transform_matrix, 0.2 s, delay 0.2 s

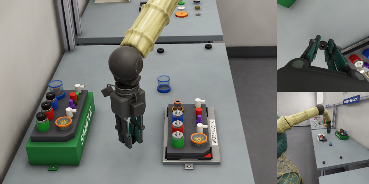R 946 -21 935, 1 0 -100, -97 -24 -1, 24. Camera 1275 919 1684, -31 -80 -52, -92 39 -5
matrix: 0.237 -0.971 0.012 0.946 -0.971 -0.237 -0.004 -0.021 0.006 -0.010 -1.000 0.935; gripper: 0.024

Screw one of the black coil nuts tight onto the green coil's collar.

matrix: 0.767 -0.642 0.005 0.855 -0.642 -0.767 0.003 0.011 0.002 -0.006 -1.000 0.976; gripper: 0.018
